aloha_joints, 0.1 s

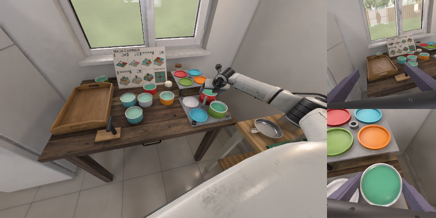R joints 44 66 -46 79 -132 61 47, 583 -583 75, 49 -32 -81, -54 -84 0, 103. L joints -17 22 83 143 -75 88 -22, 313 377 339, 91 -36 -23, -37 -93 -1, 128. Torso joints 336. Base. Camera 144 -34 547, 64 -29 -72, -41 -91 0
[-0.304, 0.387, 1.441, 2.502, -1.308, 1.531, -0.378, 1.00, 0.764, 1.147, -0.809, 1.380, -2.309, 1.058, 0.820, 0.81, 0.336, 0.000, 0.000, 0.000]

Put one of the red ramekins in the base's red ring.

[-0.304, 0.386, 1.442, 2.501, -1.306, 1.532, -0.381, 1.00, 0.757, 1.152, -0.808, 1.379, -2.309, 1.052, 0.820, 0.71, 0.336, 0.000, 0.000, 0.000]
